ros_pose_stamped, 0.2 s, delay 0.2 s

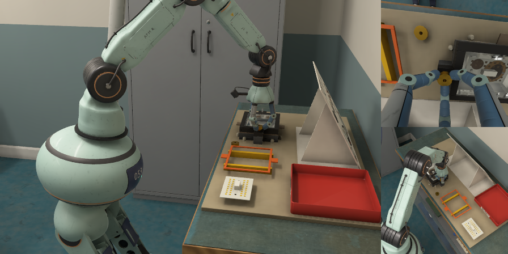R 437 270 77, 1 1 -100, 42 91 1, 21, tips 0 -18 146, 15 11 146, -16 10 146. Base. Camera 509 -1284 617, -19 92 -33, 98 20 1
pose: {position: {x: 0.4371, y: 0.2699, z: 0.0773}, orientation: {x: 0.214, y: 0.977, z: 0.003, w: 0.002}}
gripper: {position: 0.0209}
thumb: {thumb_x: 0.0000, thumb_y: -0.0181, thumb_z: 0.1456}
index: {index_x: 0.0153, index_y: 0.0107, index_z: 0.1458}
middle: {middle_x: -0.0158, middle_y: 0.0099, middle_z: 0.1459}
base: {forward: 0.0000, left: 0.0000, turn_left: 0.000}

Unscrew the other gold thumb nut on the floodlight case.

pose: {position: {x: 0.4357, y: 0.2698, z: 0.0773}, orientation: {x: -0.228, y: 0.974, z: 0.001, w: 0.003}}
gripper: {position: 0.0059}
thumb: {thumb_x: 0.0000, thumb_y: 0.0018, thumb_z: 0.1354}
index: {index_x: -0.0093, index_y: -0.0052, index_z: 0.1289}
middle: {middle_x: 0.0102, middle_y: -0.0043, middle_z: 0.1289}
